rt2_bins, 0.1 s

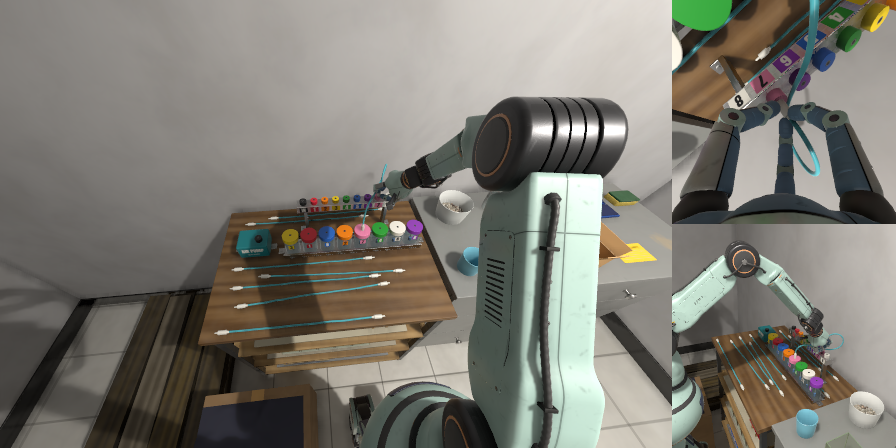R 652 -27 985, 55 30 -78, 68 39 62, 10, tips 0 -14 147, 8 9 144, -10 9 145. Base. Head -6 50. Camera 44 202 1552, 64 -7 -76, -11 -99 0

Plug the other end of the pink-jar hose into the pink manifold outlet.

0 128 128 129 128 128 128 255 128 128 128 128 128 128 128 128 128 128 128 128 128 128
